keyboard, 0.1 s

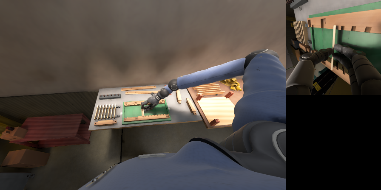R 6 776 474, -63 77 -9, 77 64 7, 0, tips 0 -13 176, 15 10 177, -15 10 178. Base. Head -15 50. Camera 837, 0 77 63, 100 0 0

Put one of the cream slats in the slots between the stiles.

> a1 f2 s1
